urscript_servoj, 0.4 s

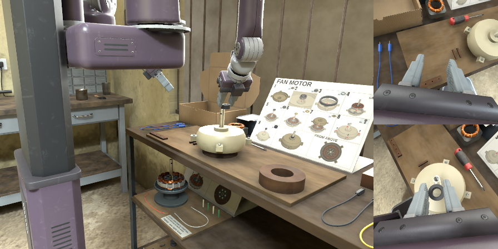R joints -3 36 39 104 115 41 0, 410 -35 205, 25 61 -75, 93 -37 1, 31. L joints 38 20 55 106 115 40 -2, 380 275 224, 56 -30 -77, -48 -88 0, 46. Torso joints 888. Base. Camera -242 -705 352, 57 78 -24, 81 -59 1
servoj([-0.0599, 0.6350, 0.6888, 1.8092, 2.0110, 0.7164, -0.0039]) # right
rq_move(172) # right
servoj([0.6702, 0.3528, 0.9543, 1.8542, 1.9987, 0.7020, -0.0310]) # left
rq_move(129) # left
set_torso([0.888])
set_base([0.000, 0.000, 0.0000])

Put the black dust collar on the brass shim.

servoj([-0.1019, 0.6451, 0.6810, 1.7876, 2.0365, 0.7093, 0.0185]) # right
rq_move(255) # right
servoj([0.6705, 0.3536, 0.9538, 1.8536, 1.9977, 0.7019, -0.0303]) # left
set_base([0.000, 0.000, -0.0003])
